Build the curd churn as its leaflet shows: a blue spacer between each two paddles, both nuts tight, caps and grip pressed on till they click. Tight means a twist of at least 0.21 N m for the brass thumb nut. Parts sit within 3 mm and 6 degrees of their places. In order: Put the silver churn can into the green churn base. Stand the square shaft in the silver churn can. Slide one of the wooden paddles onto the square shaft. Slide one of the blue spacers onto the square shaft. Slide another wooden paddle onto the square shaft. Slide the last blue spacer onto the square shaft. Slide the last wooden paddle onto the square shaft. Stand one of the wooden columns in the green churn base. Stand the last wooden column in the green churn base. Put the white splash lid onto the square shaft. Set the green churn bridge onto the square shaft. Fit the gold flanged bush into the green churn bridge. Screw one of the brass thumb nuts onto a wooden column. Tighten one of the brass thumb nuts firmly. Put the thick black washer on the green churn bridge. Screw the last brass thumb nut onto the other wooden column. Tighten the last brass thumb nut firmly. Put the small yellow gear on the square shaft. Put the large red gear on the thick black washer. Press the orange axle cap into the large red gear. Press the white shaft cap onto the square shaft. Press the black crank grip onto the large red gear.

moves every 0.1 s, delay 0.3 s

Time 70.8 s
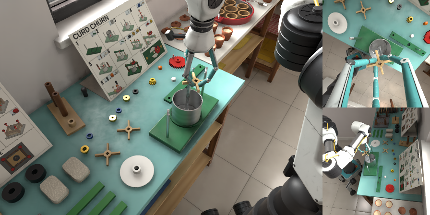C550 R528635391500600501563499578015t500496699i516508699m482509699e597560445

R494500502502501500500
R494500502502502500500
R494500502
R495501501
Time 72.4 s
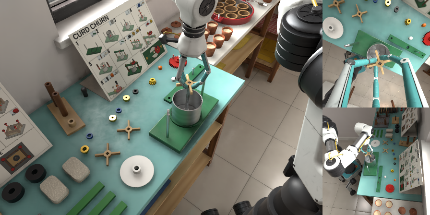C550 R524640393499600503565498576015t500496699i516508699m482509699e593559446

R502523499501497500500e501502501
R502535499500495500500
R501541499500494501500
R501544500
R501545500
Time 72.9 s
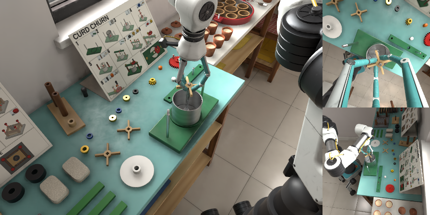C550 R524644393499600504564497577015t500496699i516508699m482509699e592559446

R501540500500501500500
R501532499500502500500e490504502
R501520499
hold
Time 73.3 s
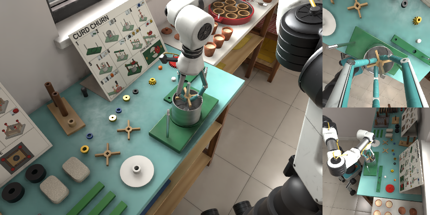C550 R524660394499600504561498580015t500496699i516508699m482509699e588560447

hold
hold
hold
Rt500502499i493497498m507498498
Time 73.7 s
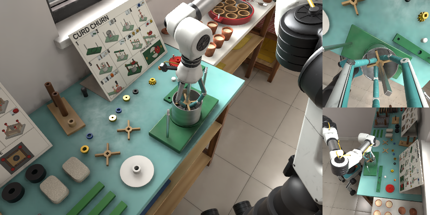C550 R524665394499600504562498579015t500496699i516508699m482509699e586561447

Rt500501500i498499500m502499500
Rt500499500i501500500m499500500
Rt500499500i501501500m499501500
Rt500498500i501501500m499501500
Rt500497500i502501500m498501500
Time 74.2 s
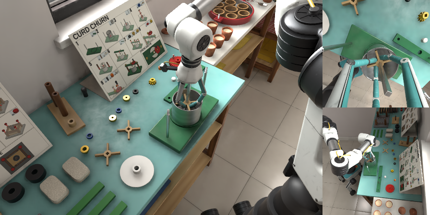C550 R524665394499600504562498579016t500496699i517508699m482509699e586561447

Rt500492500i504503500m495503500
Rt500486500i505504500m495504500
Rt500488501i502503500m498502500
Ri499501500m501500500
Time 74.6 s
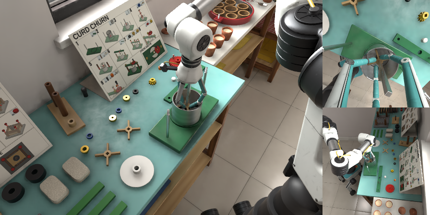C550 R524665394499600504562498579022t500492699i519509699m480510699e586561447

R500497498t500497500i497499500m503499500
R500486498i497498500m503499500
R500472498t500497500m503498500
R500454499m503499500
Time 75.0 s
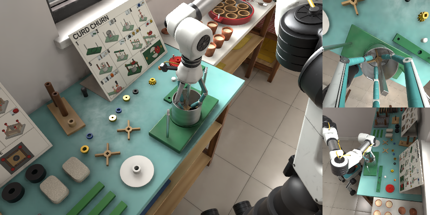C550 R524665394499600504562498579034t500480699i521512700m477513699e586561447

R501442499t500500501m502499500e524497496
R501437498t500501500e523500497
R501440498t500501500e516501497
R497451499500501499500e507503500
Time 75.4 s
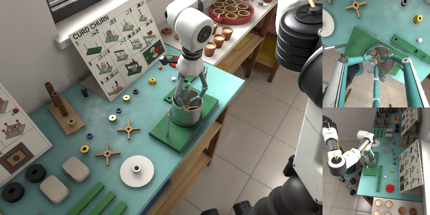C550 R524654394499600504562498579032t500477700i519511699m481511699e590559446

R490463501500503499500t500499500i501500500m499500500e495502501
R478480503500507500500
R466494505499510500500i501501500
R455511507499513500500
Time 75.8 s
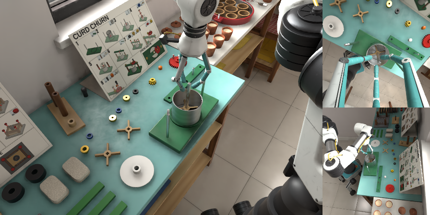C550 R523637394499600504563498578031t500478699i519511699m481511699e593560446

R448525508499515500500
R445535509500516500500
R444540509500515501500t500499500m499501500
R444541509500515501500
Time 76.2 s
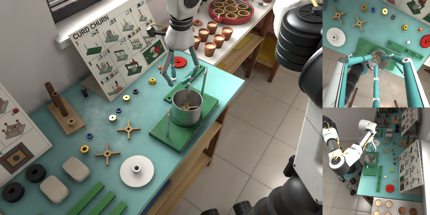C550 R510638396499600502572499570033t500477699i520512700m480511699e582561447

R445541509500515501500
R445541509500515501500
R445542509500515501500t500499500i501501500
R445542510500515502500
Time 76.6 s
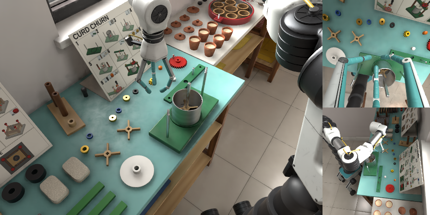C550 R492651399500600502583499556034t500476699i520512700m480512699e565564447

R446543509499515502500
R448543509499515501500
R451543508500514501500
R461538507500512501500
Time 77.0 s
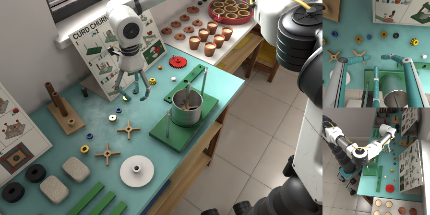C550 R475665402500600501591499542036t500475700i521512700m479512699e549570444

R472532505500509502500
R485521503
hold
hold
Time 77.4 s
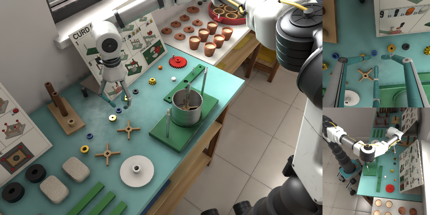C550 R461678405501600500596499529036t500475700i521512700m479512699e537576440

hold
hold
hold
hold
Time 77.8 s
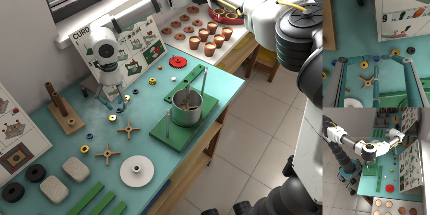C550 R459681405499600500596501527036t500475700i521512700m479512699e536577439

R502498499
R502497499
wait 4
R502504499500500499500e495499498
R503510498
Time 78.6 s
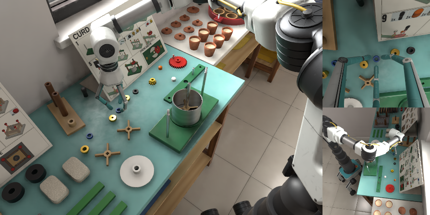C550 R459681405499600500596501527036t500475700i521512700m479512699e536577439

R503513498
R502512499
R502508499
hold
R501501499
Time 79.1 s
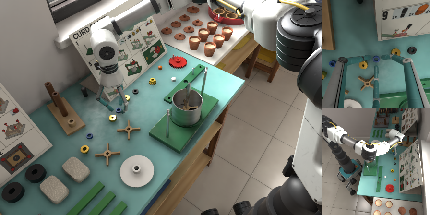C550 R459684405500600500596500527036t500475700i521512700m479512699e535577438

Rt500503500i498498500m502499500
Rt500505500i496497500m504498500
Rt500505500
Rt500505500i496497500m504498500
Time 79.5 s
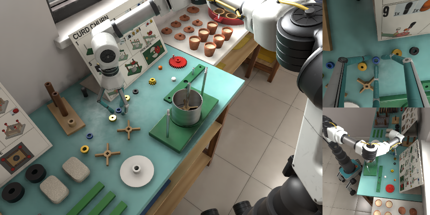C550 R459686405500600500596500527035t500476699i521512699m480512699e535577438

Rt500505500i496498500m504498500
Rt500505500i496498500m504498500
Rt500505500i496498500m504498500
Rt500501499i498499499m501499499
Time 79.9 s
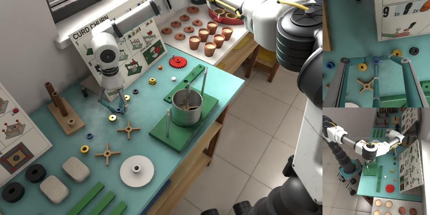C550 R459686405500600500596500527022t500483699i516509699m485509699e535577438

Rt500505498i493496497m507495497
R502498499t500509496i488493495m512493495
R506489498t500511496i486492495m514492495
R513478496t500510497
R525467494
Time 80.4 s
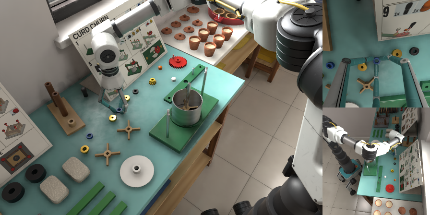C550 R459686405500600500596500527019t500485699i514508699m486508699e535577438

R538460491
R548457489
R553455488
R556455488
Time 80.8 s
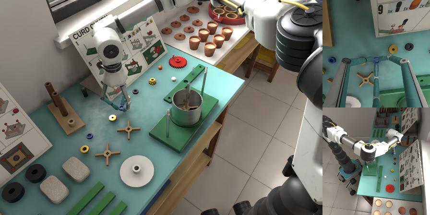C550 R464680404500600500596500527018t500486699i514507699m486508699e538575440

R557456487
R557457487i487494496m514491495
R556456487
R555455487
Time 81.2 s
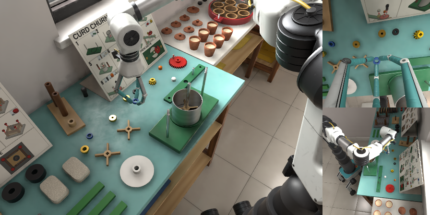C550 R482664400499600500596501527018t500486699i514507699m486509699e556568446

R555454487e550489503
R555454488
R555455487
R555459487
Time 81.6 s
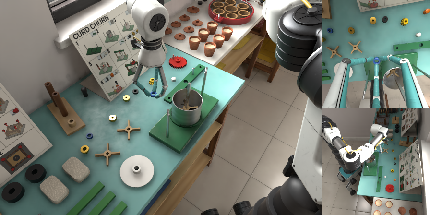C550 R499650396499600500596501527018t500486699i514508699m486508699e571563448

R555466487
R549477488i486495495e546494493
R541488490e540498493
R526495494
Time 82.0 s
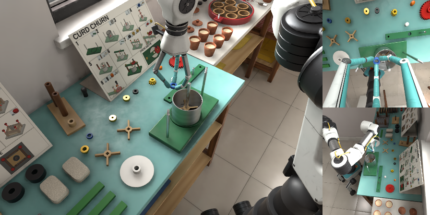C550 R516637393499600500596501527018t500486699i514508699m486508699e587560447

R514499496
hold
hold
R501499499500500499500
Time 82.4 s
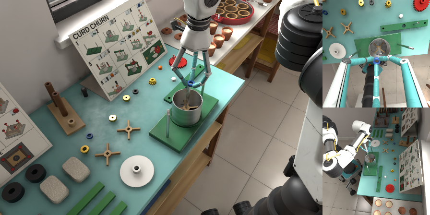C550 R527634391500600500596500527018t500486698i513509699m486508699e596559445

hold
hold
hold
R499500501
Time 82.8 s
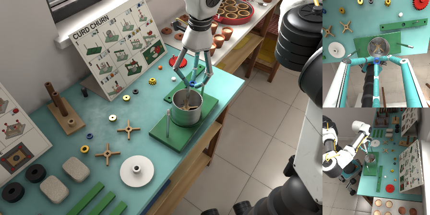C550 R527635390500600500596500527018t500486698i513509699m486508699e597559445

R498500503t500508498i488493496m515493495
R498501505
R498500506m516492494
R498501506
R498500506i486495495m515491494
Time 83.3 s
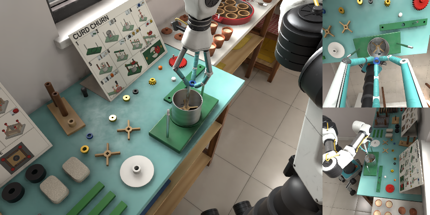C550 R527635391501600500596499527018t500486699i513508699m486508699e596559445

R498501506
R498501506
R498501505
R498502504500499501500
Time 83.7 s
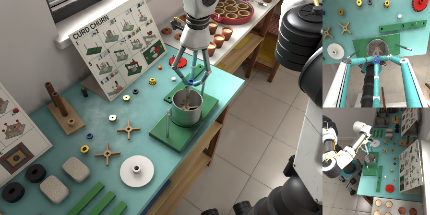C550 R526635394501600500596499527018t500486699i514508699m486509699e598559445

R499504503
R500505501
R500506500
R500507499
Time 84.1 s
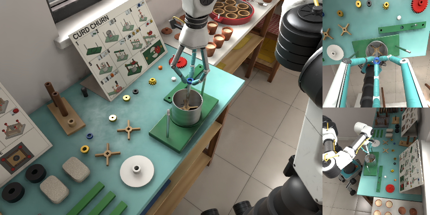C550 R525636396500600500596500527018t500486699i513508699m486508699e599559444

R500507499
R500506498
R500504498
hold
